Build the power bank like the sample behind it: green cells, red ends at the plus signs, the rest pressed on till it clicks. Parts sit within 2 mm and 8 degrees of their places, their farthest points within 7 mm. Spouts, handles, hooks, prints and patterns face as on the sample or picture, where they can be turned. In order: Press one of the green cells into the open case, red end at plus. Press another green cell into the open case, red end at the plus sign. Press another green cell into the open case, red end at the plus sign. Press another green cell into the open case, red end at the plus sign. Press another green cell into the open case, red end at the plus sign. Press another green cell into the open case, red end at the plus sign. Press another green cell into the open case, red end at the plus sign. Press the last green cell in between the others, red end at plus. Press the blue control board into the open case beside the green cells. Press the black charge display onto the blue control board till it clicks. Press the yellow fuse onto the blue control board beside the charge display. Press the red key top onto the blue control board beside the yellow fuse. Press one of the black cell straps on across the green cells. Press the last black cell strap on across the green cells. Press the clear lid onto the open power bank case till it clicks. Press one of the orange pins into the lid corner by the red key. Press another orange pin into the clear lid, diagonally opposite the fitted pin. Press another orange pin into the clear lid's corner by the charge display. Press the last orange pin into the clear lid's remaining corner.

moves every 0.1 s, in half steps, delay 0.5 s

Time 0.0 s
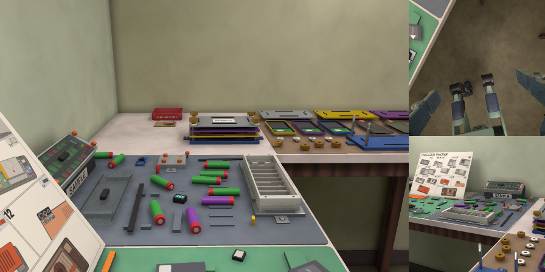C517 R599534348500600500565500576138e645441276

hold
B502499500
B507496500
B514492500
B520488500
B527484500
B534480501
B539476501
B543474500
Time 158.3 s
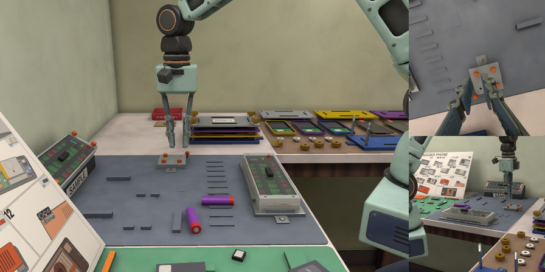C517 R487562442499600500400500498020e560457404

R500518500
R500508500
hold
R500500500
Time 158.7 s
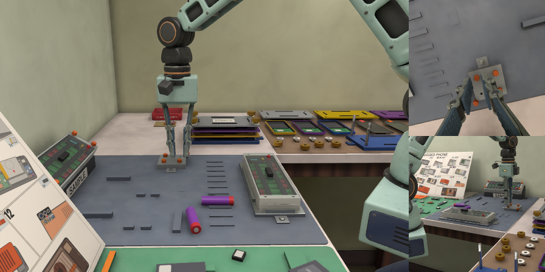C517 R488569441500600500400500498020e557459404

hold
R500500500500500500480
hold
hold
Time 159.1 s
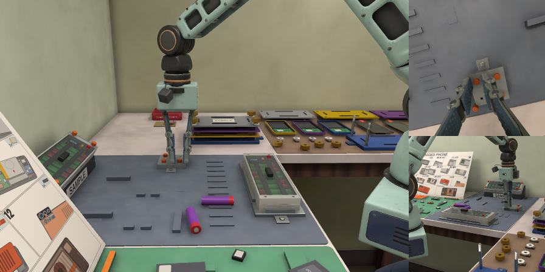C517 R487572441499600500400499498020e556460404

hold
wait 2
R500496500
R503480500
R508464500
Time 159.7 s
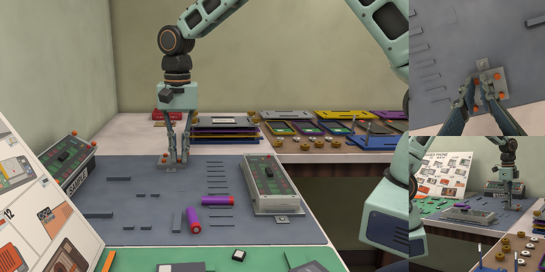C517 R487572441499600500400499498011e556460404

R540458501
R574462499
R595466498
R602474497
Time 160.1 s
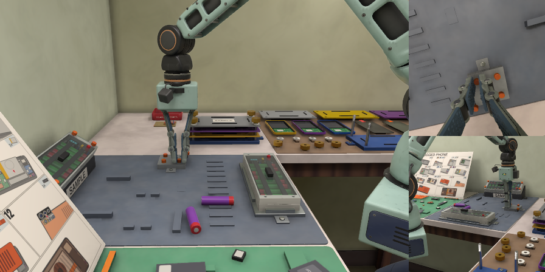C517 R487572441499600500400499498010e556460404

R606482499
R608486500
R606490499
R606494499
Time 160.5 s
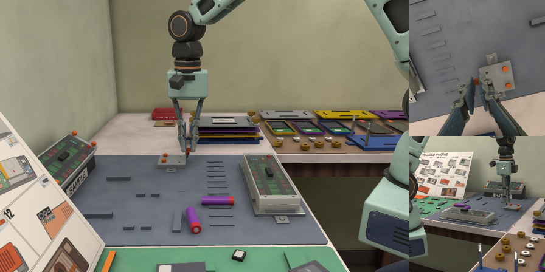C517 R493565441499600501400499498010e565454403

R599500500
R586508498
R557518499
R528524501
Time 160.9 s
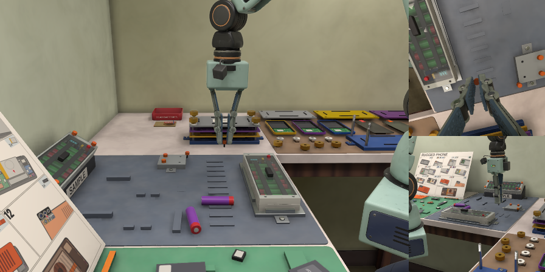C517 R519559441498600501400498498010e584445400

R510516502
hold
hold
hold
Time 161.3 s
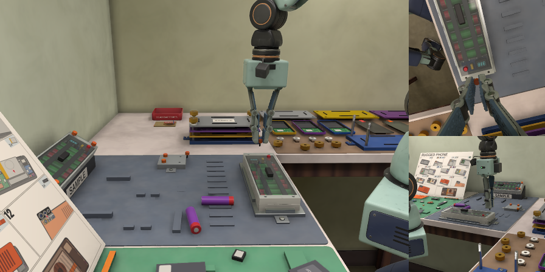C517 R541559441499600500400499498010e601441397

R499504499
R500508500500500497500
R499508501
R499508501
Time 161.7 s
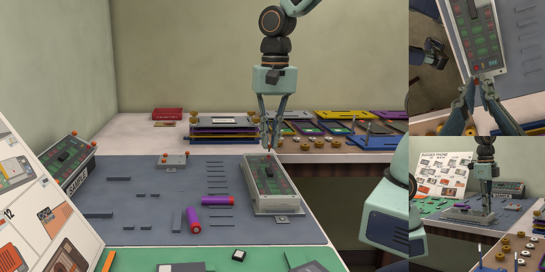C517 R545562441499600500400499498010e601441397

R500508500
R500510500
R500510500
hold
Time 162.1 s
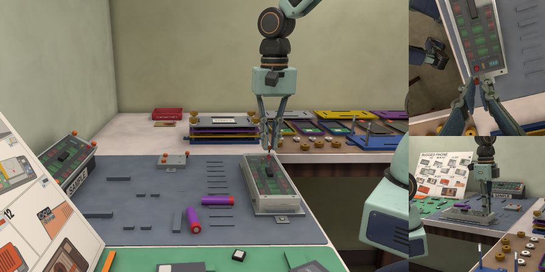C517 R545563441501600500400501498010e600441397

hold
R500510500
R500518500
R500522500
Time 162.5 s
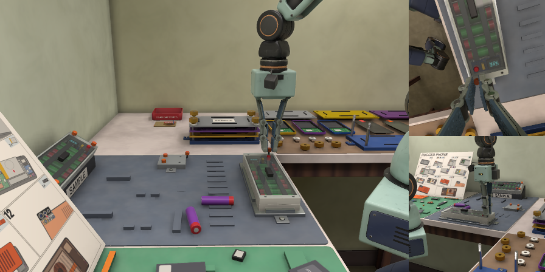C517 R545565441501600500400501498010e599441398

R500522500
R500510500
R500504500
hold
R500502500
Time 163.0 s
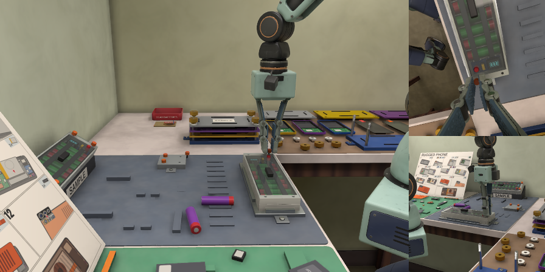C517 R545566441501600501400501498010e598441398

hold
hold
R500502500500500500510
hold
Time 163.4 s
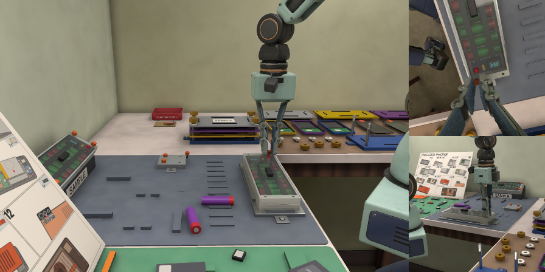C517 R545566441501600501400501498010e598441398

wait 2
R499496501
R499480501
R483468500
R453468500
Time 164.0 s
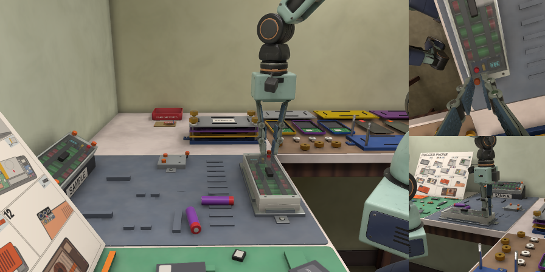C517 R545566441501600501400501498020e598441398

R426474501
R409482500
R401488500
R400492501e428520505
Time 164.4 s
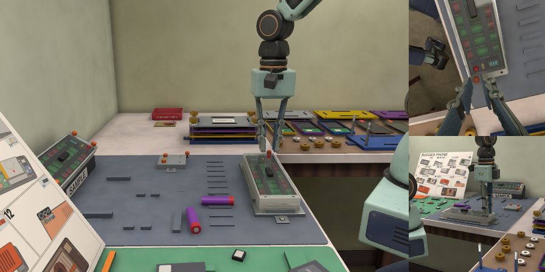C517 R544563441501600500400501498021e599441398

R400494501
R401498500500500503500
R401500500
R400502501
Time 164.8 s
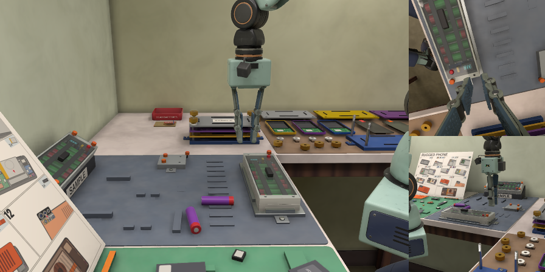C517 R527558441501600500400501498021e591442399

R402508502
R405512502
R418516501
R442522500
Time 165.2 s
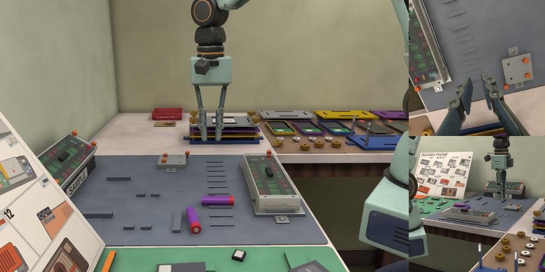C517 R505557441501600500400501498021e575448401

R466520499
R487510501
hold
hold
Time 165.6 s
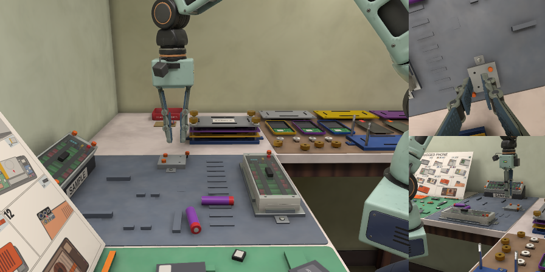C517 R484559441501600500400501498021e559458404

hold
R500518500
R500536500e490508495
R500542500e489510494
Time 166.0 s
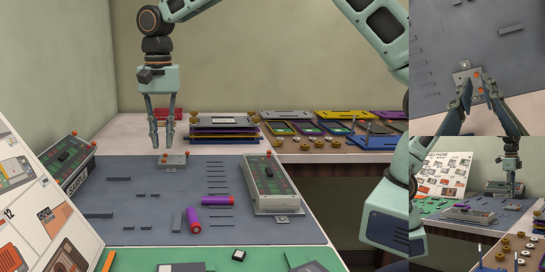C517 R477562441500600500400500498021e552464405

R501536499
R501526501
R499518501
hold
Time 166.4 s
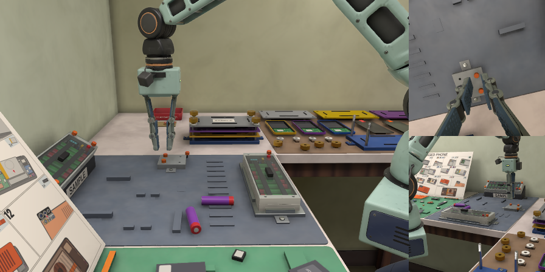C517 R477565441500600500400500498021e552464406

R501502499
hold
R500500500
R500500500500498500480
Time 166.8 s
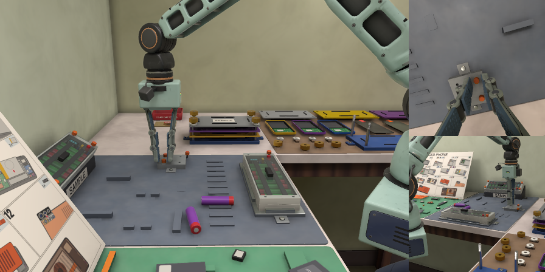C517 R477571441500600500400500498021e549466405

R500500500
hold
hold
hold
